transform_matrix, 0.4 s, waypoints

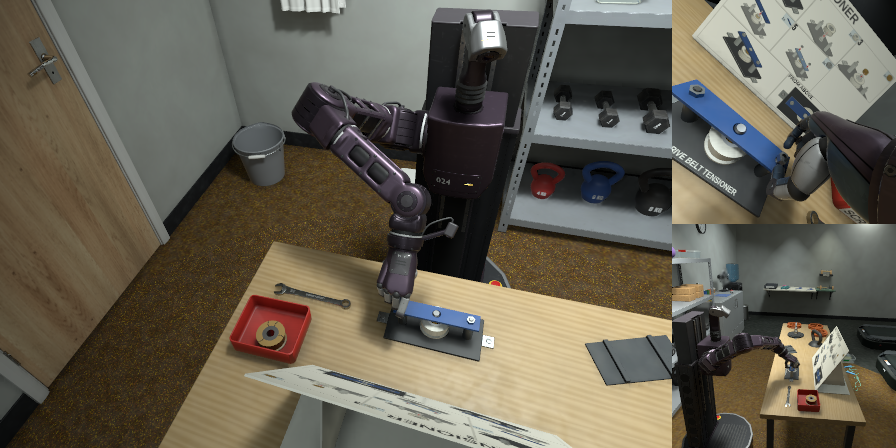R 538 -43 60, 7 1 -100, 100 1 7, 15, tips 14 19 91, 15 57 91, 5 37 55, -8 35 48, -18 34 44. Base. Camera 1013 40 771, -65 -27 -71, -32 95 -8
matrix: -0.011 0.998 0.067 0.538 1.000 0.011 0.010 -0.043 0.009 0.067 -0.998 0.060; gripper: 0.015; thumb: 0.014 0.019 0.091; index: 0.015 0.057 0.091; middle: 0.005 0.037 0.055; ring: -0.008 0.035 0.048; little: -0.018 0.034 0.044
base: 0.000 0.000 0.000

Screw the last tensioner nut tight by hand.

matrix: -0.002 1.000 0.023 0.546 1.000 0.002 0.001 -0.058 0.001 0.023 -1.000 0.060; gripper: 0.014; thumb: 0.014 0.021 0.090; index: 0.014 0.058 0.091; middle: 0.005 0.036 0.062; ring: -0.008 0.034 0.054; little: -0.017 0.033 0.049
